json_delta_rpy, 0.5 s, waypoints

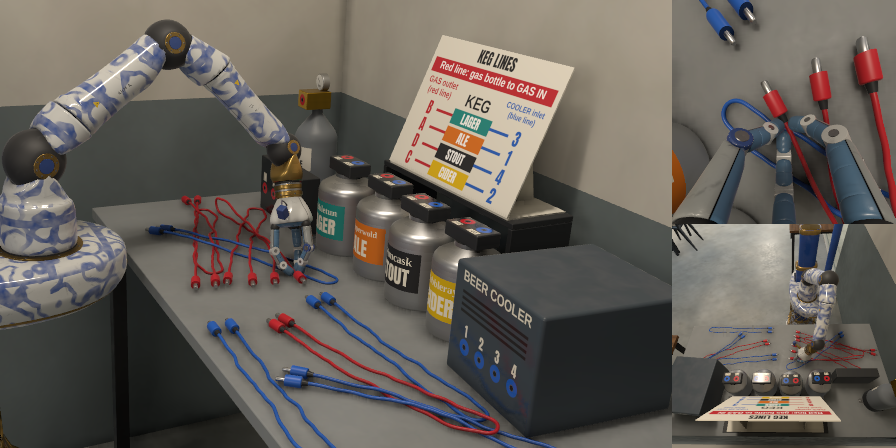R 561 -91 776, -3 -40 -92, -42 84 -35, 5, tips 0 -8 148, 13 7 147, -8 4 146. Base. Camera -203 -1610 1478, 46 82 -33, 88 -47 6

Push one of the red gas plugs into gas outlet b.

{"arm": {"position": {"x": -1.3, "y": 0.1, "z": 18.1}, "rotation": {"roll": 0.0, "pitch": 0.1, "yaw": 0.0}, "grip": 0.00, "thumb": {"thumb_x": 0.0, "thumb_y": 13.0, "thumb_z": -7.0}, "index": {"index_x": -16.0, "index_y": -8.0, "index_z": -8.0}, "middle": {"middle_x": 12.0, "middle_y": -7.0, "middle_z": -6.0}}, "base": {"forward": 0.0, "left": 0.1, "turn_left": 0.0}}
